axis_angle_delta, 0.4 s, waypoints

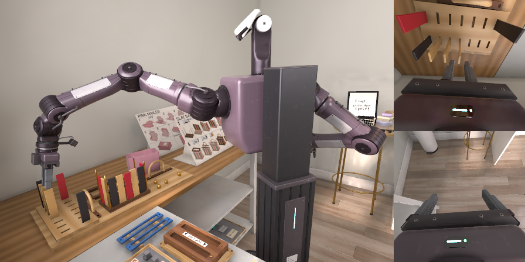R 322 -477 -5, 40 -55 -73, -81 -59 0, 110. L 159 803 164, -11 19 -98, -88 -47 0, 24. Base. Camera -721 499 542, 92 -28 -27, -31 -95 -6

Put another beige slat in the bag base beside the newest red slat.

right position: 0.0 0.0 0.0; rotation: 1.00 -0.05 0.04 0.1
left position: 0.0 -0.1 -3.4
base: 0.0 0.0 0.0
